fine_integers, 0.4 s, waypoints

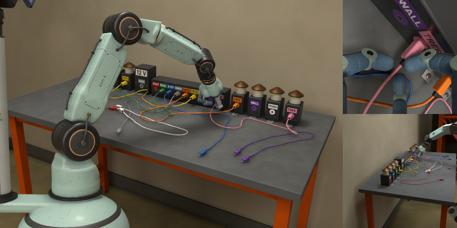R 425 -483 39, 46 -28 -85, -22 -96 19, 17, tips 0 -17 133, 13 7 131, -15 9 133. Base. Camera -1050 -278 582, 93 -1 -37, -1 -100 2
42500,-48275,3879,27909,-2472,7260,1672,0,-1711,13277,1277,737,13136,-1494,856,13255,0,0,0

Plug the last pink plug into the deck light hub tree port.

39835,-47468,6161,27731,-1206,6797,1841,0,-1611,13277,1508,966,13297,-1477,866,13275,28,-18,4
